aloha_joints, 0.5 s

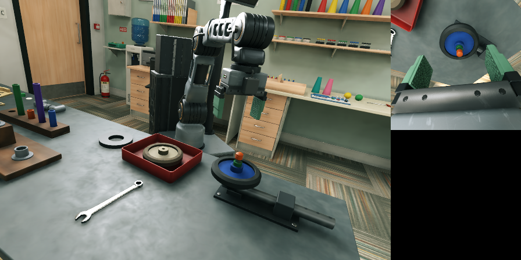R joints 11 11 80 0 88 0, 487 -85 213, 1 0 -100, 19 98 0, 94. Torso joints 286. Base. Camera 905 -419 366, -82 43 -38, 42 90 11
[0.198, 0.195, 1.391, 0.000, 1.544, -0.002, 1.00, 0.286, 0.000, 0.000, 0.000]

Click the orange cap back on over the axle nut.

[0.197, 0.175, 1.407, 0.000, 1.552, -0.002, 1.00, 0.286, 0.000, 0.000, -0.001]
